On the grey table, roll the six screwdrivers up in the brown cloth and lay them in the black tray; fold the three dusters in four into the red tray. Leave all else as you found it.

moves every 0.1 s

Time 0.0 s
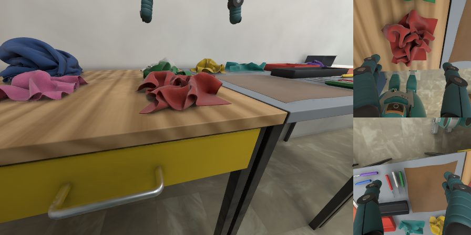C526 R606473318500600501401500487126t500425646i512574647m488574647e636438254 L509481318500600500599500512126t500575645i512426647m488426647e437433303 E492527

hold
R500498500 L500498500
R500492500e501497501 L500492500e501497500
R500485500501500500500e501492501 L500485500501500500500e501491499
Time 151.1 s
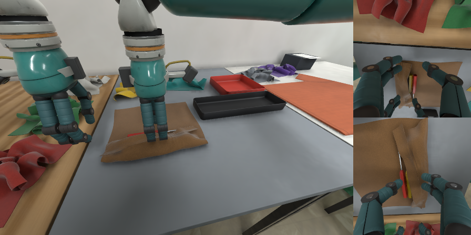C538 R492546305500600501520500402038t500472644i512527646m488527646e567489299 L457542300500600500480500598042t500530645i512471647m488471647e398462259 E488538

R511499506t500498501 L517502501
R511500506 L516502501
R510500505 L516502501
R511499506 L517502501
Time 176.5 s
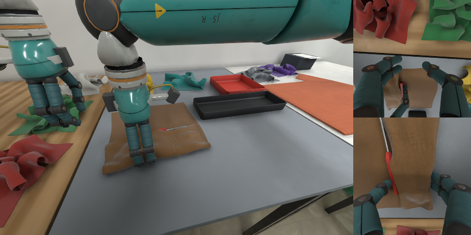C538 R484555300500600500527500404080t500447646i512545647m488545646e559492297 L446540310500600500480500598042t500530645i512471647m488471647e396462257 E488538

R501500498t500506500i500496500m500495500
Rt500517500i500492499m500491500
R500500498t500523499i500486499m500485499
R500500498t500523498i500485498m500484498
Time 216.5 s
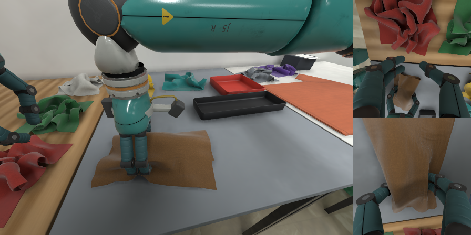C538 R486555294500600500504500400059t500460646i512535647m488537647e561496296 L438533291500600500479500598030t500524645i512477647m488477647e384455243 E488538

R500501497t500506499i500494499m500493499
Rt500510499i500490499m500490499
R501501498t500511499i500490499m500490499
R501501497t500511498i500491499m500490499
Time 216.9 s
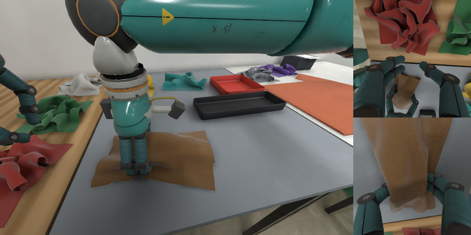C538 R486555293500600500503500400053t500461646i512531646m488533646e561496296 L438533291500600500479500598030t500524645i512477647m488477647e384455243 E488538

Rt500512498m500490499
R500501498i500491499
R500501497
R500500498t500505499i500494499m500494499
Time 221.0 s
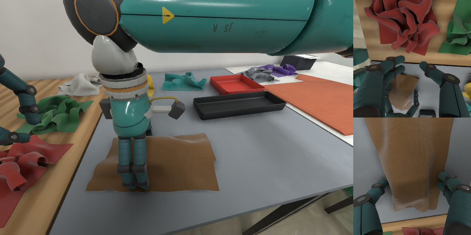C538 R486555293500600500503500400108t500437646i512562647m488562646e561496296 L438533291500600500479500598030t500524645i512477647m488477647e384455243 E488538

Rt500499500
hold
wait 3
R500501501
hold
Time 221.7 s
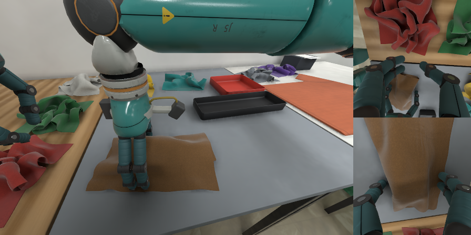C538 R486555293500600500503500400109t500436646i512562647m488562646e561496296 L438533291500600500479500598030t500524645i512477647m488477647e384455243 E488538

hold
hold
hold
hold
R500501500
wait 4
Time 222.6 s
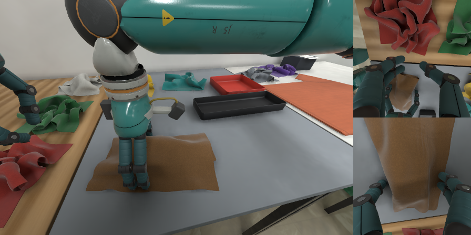C538 R486556293500600500503500400109t500436646i512562647m488562646e561496296 L438533291500600500479500598030t500524645i512477647m488477647e384455243 E488538

R500492500
R500484500
R500480501
R500481500
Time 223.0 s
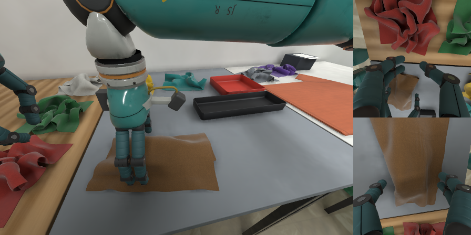C538 R486550293500600500504500400109t500436646i512562647m488562646e561494297 L438533291500600500479500598030t500524645i512477647m488477647e384455243 E488538

R500481500
R500483500
R500489500
hold
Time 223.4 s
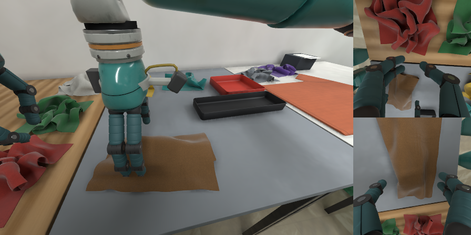C538 R486543293500600500503500400109t500436646i512562647m488562646e561490298 L438533291500600500479500598030t500524645i512477647m488477647e384455243 E488538

hold
hold
R502500499t500509500i500491500m500491500 L503501499t500498500i500503500m500502500
R504500498t500513500i500488500m500488500 L506501498500501500500t500495499i500505499m500504499
R507500497500501500500i500488500m500488500 L510502497500502500500t500499500i500501500m500501500
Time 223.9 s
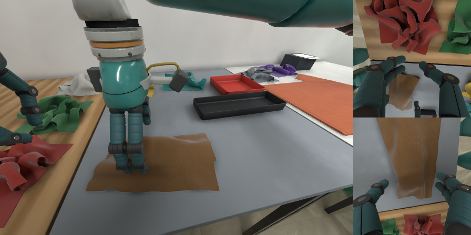C538 R486543293500600500503500400100t500441646i512558647m488558646e562490298 L439534291500600500479500598028t500523645i512478647m488478646e384455244 E488538

R508500497t500506500i500488500m500488500 L513503496500502500500i500499500m500499500
R509500496t500504500i500488500m500488500 L514504495500502500500
R509500496t500504500i500488500m500488500 L514504495500502500500
R510500496t500507499i500488500m500488500 L514503495500502500500
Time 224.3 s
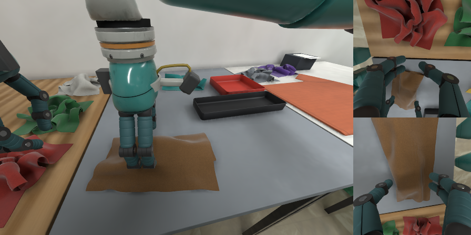C538 R491543291500600500503500400074t500450646i512541647m488541646e565491298 L446535288500600500483500599027t500522645i512479647m488478646e386456247 E488538

R509500495t500509499i500488500m500488500 L514503495500503500500
R509500496500501500500t500509500i500488500m500488500 L514503496
R509499496t500510500i500488500m500488500 L514504496500502500500
R509499496t500512500i500495500m500495500 L513504495500502500500
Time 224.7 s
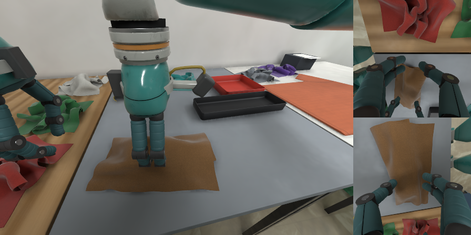C538 R494543289500600500502500400053t500459645i512529647m488529647e569491298 L451536287500600500486500599027t500523645i512479647m488478646e389458250 E488538

R509500496t500512500i500495500m500495500 L513504495500502500500
R510500496t500512500i500497500m500497500 L514503496500503500500
R510500496t500502500i500496500m500497500 L514503495
R509500496t500508498i500491498m500491498 L514503495500502500500
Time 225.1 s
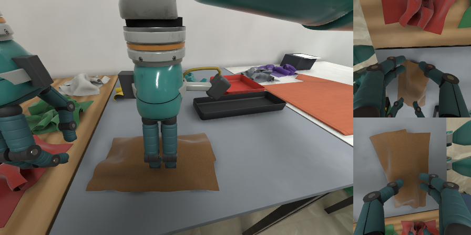C538 R499543287500600500502500400032t500474645i512522647m488523646e573492298 L458538285500600500490500599027t500523645i512479647m488478646e392459253 E488538

R509500496500501500500t500502500i500499500m500499500 L514504495500502500500
R509500496t500510498i500495499m500495499 L514503496500502500500
R509500496t500500501i500504501m500503501 L514503496500503500500
R509499496t500499501m500503501 L514503496e509501508
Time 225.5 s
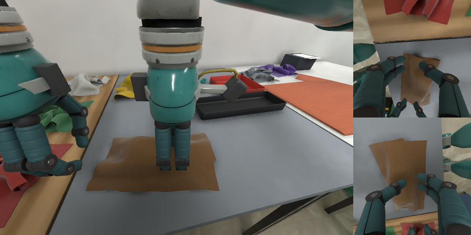C538 R503543286500600500501500400021t500480644i512518646m488518646e577492297 L464540283500600500493500600027t500523645i512479647m488478646e396461257 E488538

R509499496 L514504495500502499500e509501508
R509500496 L514503496500502499500
R509501496499501499500 L513504495500502500500
R509499496 L513503496500503500500
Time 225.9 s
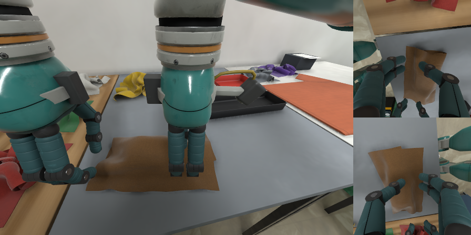C538 R507543284500600500500500400028t500477645i512522647m488522647e580492297 L470541281500600500496500600027t500523645i512479647m488478646e400462261 E488538

R509500496 L513503495
R508500496 L512503496500502500500
R506500497 L509502497
R504500498 L506502498500501500500
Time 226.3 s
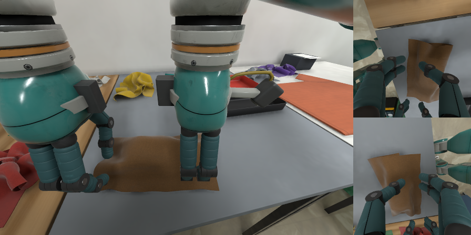C538 R510543282500600500500500400028t500477645i512522647m488522647e583492296 L475542279500600500499500600027t500523645i512479647m488478646e404464264 E488538

R503500499 L504501499
R502500499 L502501499
L501500500
hold
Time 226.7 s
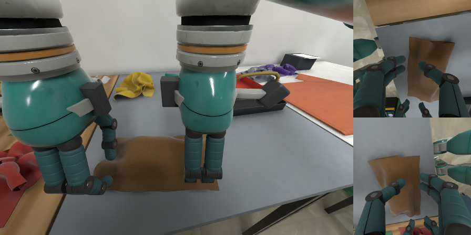C538 R511543282500600500500500400028t500477646i512522647m488522647e584492296 L476543278500600500500500600027t500523645i512479647m488478646e405464264 E488538

hold
hold
R500500500500497500500 L500500500500504500500
R501501500500492500500 L499501500500508500500
R502502500500487500500 L498502500500512500500
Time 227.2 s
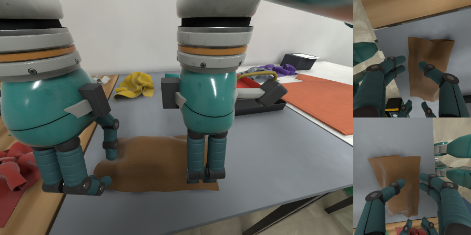C538 R511543282500600500508500400028t500477645i512522647m488522647e584492296 L476543278500600500508500600027t500523645i512479647m488478646e405464264 E488538

R502502499500484501500 L498502500500516500500
R502502499500483501500 L498502500500517500500
R502502499500482500500 L498502501500517500500
R502502499500482500500 L497502501500518500500
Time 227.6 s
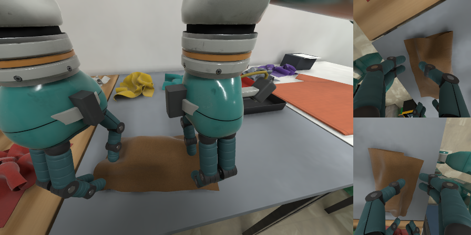C538 R512544282500600500534500406028t500477645i512522647m488522647e585490296 L475544279500600500533500594027t500523645i512479647m488478646e404464264 E488538

R502502499500482500500 L497502500500518500500
R502502499500482500500 L498502500500517500500e500496499
R502502499500482500500 L498502500500517500500
R502502499500482500500 L498502500500517500500
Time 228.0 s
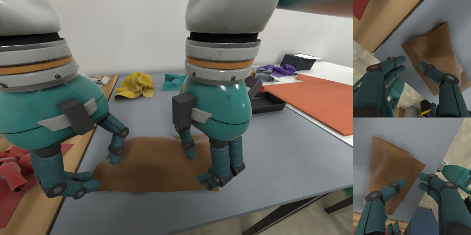C538 R513545281500600500555500417028t500477646i512522647m488522647e586489296 L474545279500600500554500584027t500523645i512479647m488478646e404463263 E488538

R502503498500483500500 L497503500500517500500
R502502499500483501500 L497502501500517500500
R502502499500482501500 L498502500500517500500
R502502499500482500500 L498502500500517500500
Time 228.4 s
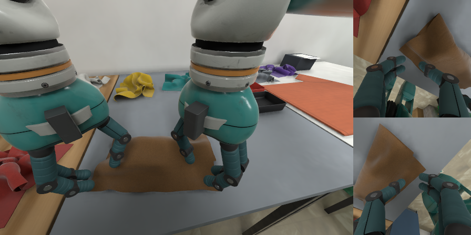C538 R514546280500600500578500437028t500477646i512522647m488522647e587488296 L473546279500600500576500565027t500523645i512479647m488478646e404463263 E488538

R502502499500482500500 L497502500500517499500
R502502499500482500500 L497502501500518499500
R502502499500482500500 L498503500500518500500
R502502499500483500500 L498502500500517500500e501496502
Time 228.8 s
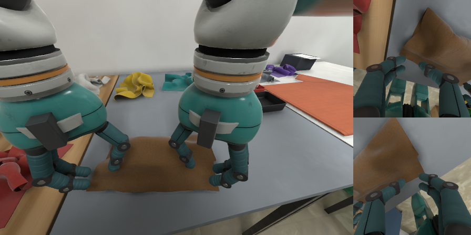C538 R515547280500600500592500461028t500477646i512522647m488522647e588487296 L472547279500600500591500542027t500523645i512479647m488478646e403463263 E488538

R502502499500483500500 L498502500500517500500
R502502499500482500500 L498502500500517500500
R502501500500482500500 L498501501500517500500
R502502499500482500500 L497502500500517500500
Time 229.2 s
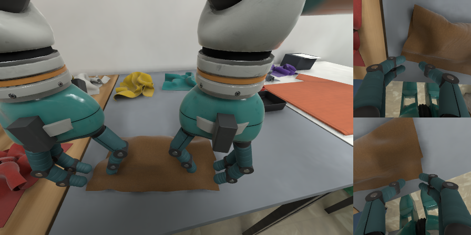C538 R516547280500600500599500483028t500477646i512522647m488522647e588485297 L471547279500600500598500520027t500523645i512479647m488478646e403462263 E488538

R502503499500483500500 L498503500500516500500
R501506499500489500500 L499506500500511500500
R501510500 L499510500500505500500
R501511500500499500500 L499510500
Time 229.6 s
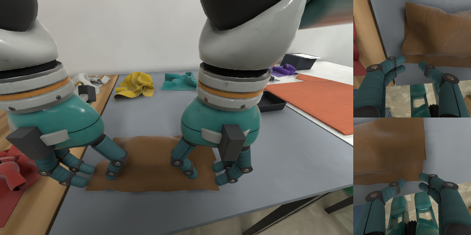C538 R516551280501600500600499500028t500477646i512522647m488522647e589485297 L470551279500600500600500503027t500523645i512479647m488478646e403463263 E488538

R500508500 L500508500
R499505500 L501506500
R500504499 L500505500
hold
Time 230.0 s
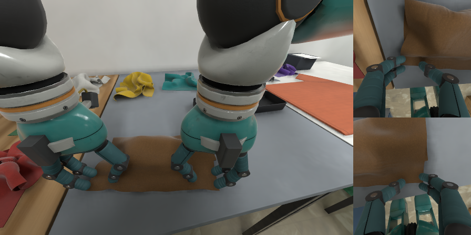C538 R516553279500600500600500501028t500477646i512522647m488522647e589487296 L470553279500600500600500504027t500523645i512479647m488478646e403465263 E488538

R500501500
hold
hold
R500502500 L500502500
R500504500 L500504499
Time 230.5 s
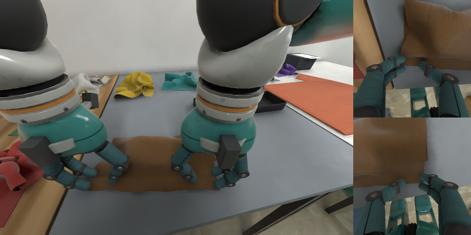C538 R516553279500600500600500500028t500477646i512522647m488522647e589487296 L470554279500600500600500504027t500523645i512479647m488478646e403465263 E488538

R500505500 L500505498
R500505500 L499504499
R500504499 L499504499
R500504499 L499504499
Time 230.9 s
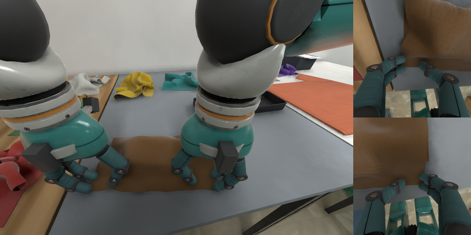C538 R516555279500600501600500500028t500477645i512522647m488522647e589489296 L470555279500600500600500504027t500523645i512479646m488478646e403466263 E488538

L500503499i500499500
L500503499
hold
Lt500501501
Rt500504500i500496500m500496500 Lt500497501i500503501m500503501
R499502500i500495500m500495500 L501503499t500496500i500504500m500504500
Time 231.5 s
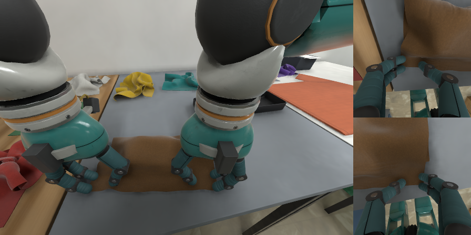C538 R516555279500600500600500500024t500479645i512520646m488520647e589489296 L470555279500600501600500504025t500521645i512480646m488479647e403467263 E488538

R498502500t500505500m500495500 Lt500495500i500504500m500505500
R497502500t500504500i500495500m500495500 L502503500t500495500i500505500m500505500
R497502500t500504500i500496500m500495500 L502503500t500496500m500504500
R498502500t500504500i500496500m500495500 L502503500t500496500i500504500m500504500
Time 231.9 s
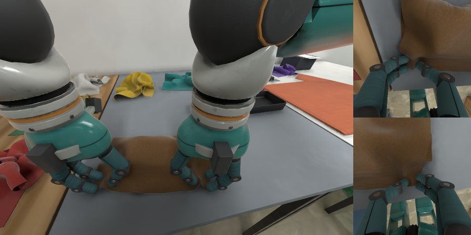C538 R515555279500600500600500501013t500484645i512515646m488514646e587489296 L471555279500600500600500504014t500516645i512485646m488485646e404467264 E488538

R498502500t500504500i500496500m500496500 L502503500t500496500i500504500m500504500
R498502500t500504500i500496500m500496500 L502503500i500504501m500504501
R498502501t500504500i500496500m500496500 L502503500t500496501m500504501
R498502501i500496500m500496500 L502503500i500504500m500504500
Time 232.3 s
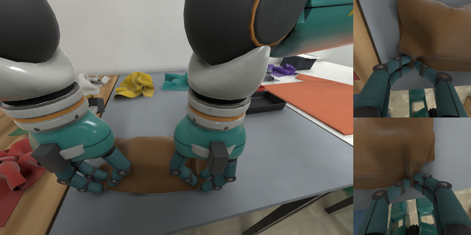C538 R514555279500600500600500501004t500489645i512511646m488509646e586489296 L472555279500600500600500504005t500511645i512489646m488490647e405467264 E488538

R498502500t500504500i500496500m500496500 L502503500t500496500i500505500m500505500
R498502500t500503501i500496501m500496501 L502504500t500495500m500505500
R497502501t500503501i500496501m500496501 Lt500496500i500504500m500505500
Rt500504500i500496500m500495500e498498501 L500503500t500496500i500504500m500505500
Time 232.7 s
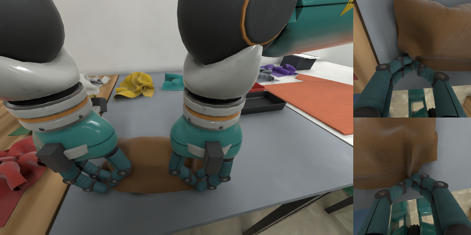C538 R509557277500600501600500501000t500492645i512507647m488506647e581491294 L469557276500600500600500503000t500508645i512493647m488493647e401469262 E488538

Rt500505500i500495500m500494500 Lt500501500i500505500m500505500
Rt500501500i500494500m500499500 Li500506500m500506500
Rt500504498i500496498m500496498 Lt500498499i500501499m500502499
Rt500510495i500492496m500491496 Lt500492497i500504497m500505497
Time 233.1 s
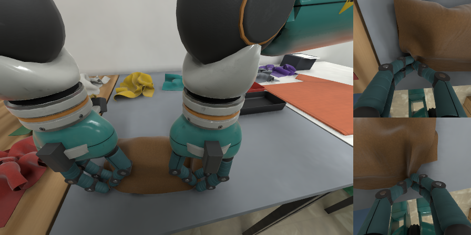C538 R509557277500600500600500501000t500492646i512505647m488505647e581490294 L469557276500600500600500504000t500509646i512496647m488496647e402469262 E488538

Rt500515493i500489494m500487494 Lt500487495i500507496m500508496
Rt500515493 Lt500485494i500510496m500511495
hold
R501503500
Lt500486493
R501502500 L499503499
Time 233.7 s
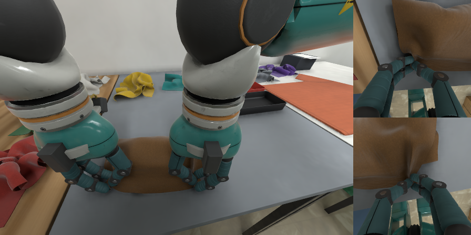C538 R512555279500600500600500501000t500493646i512504647m488504647e585489297 L474555279500600500600500504000t500507646i512496647m488496647e406467265 E488538

R501498501 L499499500
R501492502 L499493501
R500484503 L500484503e499486500
R500479505 L500479505e499482499
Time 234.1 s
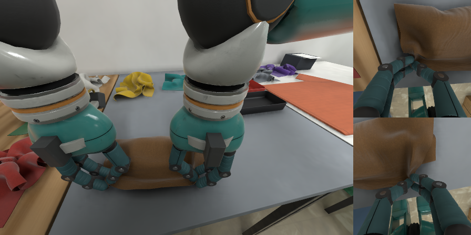C538 R513552280500600501600500501000t500493646i512504647m488504647e585486297 L473552279500600500600500504000t500507646i512496647m488496647e405464265 E488538

R500478506 L500478507
R500479508499500500500 L499479508
R500480510 L499480510
R499480512 L500480512i500509495
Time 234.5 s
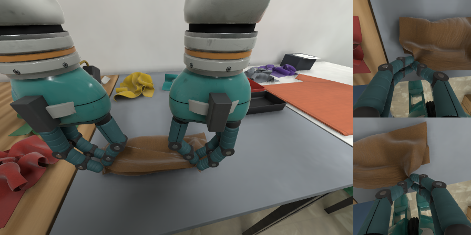C538 R513542283500600500600500501000t500493646i512504647m488504647e586481299 L473542283500600500600500504000t500507646i512496647m488496647e405458264 E488538

R500481513 L499481513
R500482514 L499482514
R500483516 L500483515
R499485517 L500485517
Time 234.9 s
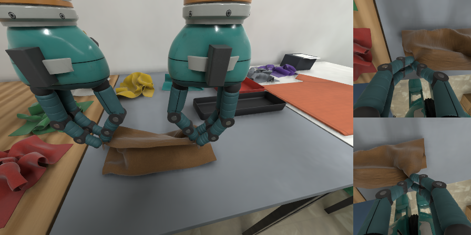C538 R512534290500600500600500500000t500493646i512504647m488504647e587475299 L473534289500600500600500504000t500507645i512496646m488496647e405454264 E488538

R499486518 L499486519
R500487519 L499487519
R500489520 L499488520
R500490521 L499490521
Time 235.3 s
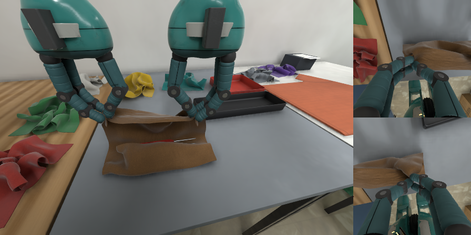C538 R512529297500600500600500501000t500493646i512504647m488504647e587471300 L473529296500600500600500504000t500507645i512496646m488496647e407452265 E488538

R499492522 L499493522
R499494522 L499495522
R500497519 L499496519
R500498515 L499497516
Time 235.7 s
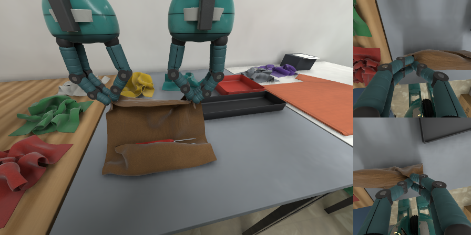C538 R512525306500600500600500501000t500493646i512504647m488504647e586469300 L472526305500600500600500504000t500507645i512496646m488496647e410452267 E488538

R500498511 L499498511
R500499507 L500499507
R500500504 L500500504
hold
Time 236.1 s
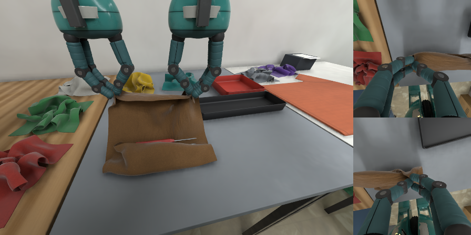C538 R512525310500600500600500501000t500493646i512504647m488504647e586469300 L472525310500600500600500503000t500507645i512496646m488496647e412452268 E488538

hold
hold
R500502503 L500502504e502498501
R500505508 L499505508
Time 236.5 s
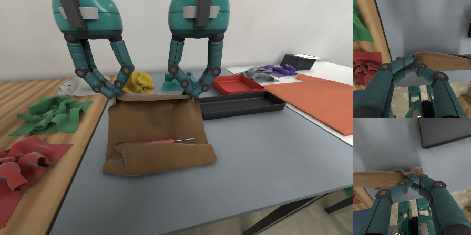C538 R512525311500600500600500501000t500493646i512504647m488504647e586469300 L472525310500600500600500504000t500507645i512496646m488496647e412452268 E488538

R500508513 L499507513
R500509516 L499509516
R500510516 L500510517501500500500
R500511516 L499511517
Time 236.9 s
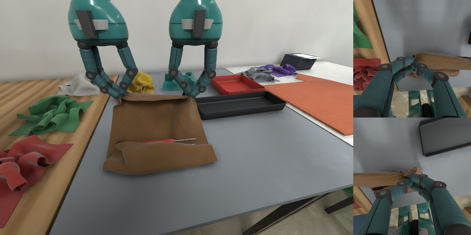C538 R512528316500600499600500500000t500493646i512504647m488504647e584470301 L472528316500600500600500504000t500507645i512496646m488496647e415454270 E488538

R499512516 L499512516
R499513515 L499513515
R500514514 L499514513
R500515512 L499515512
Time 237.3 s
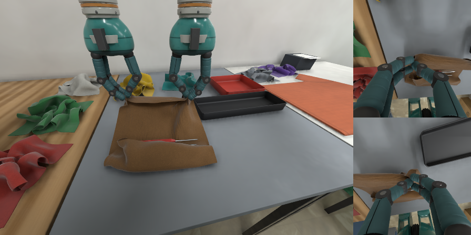C538 R511534324500600499600500500000t500493646i512504647m488504647e582473301 L472534323500600500600500504000t500507645i512496646m488496647e419459272 E488538

R500516511 L499516512
R500516511 L499515512
R500513510 L500513510
R500510508 L500511507
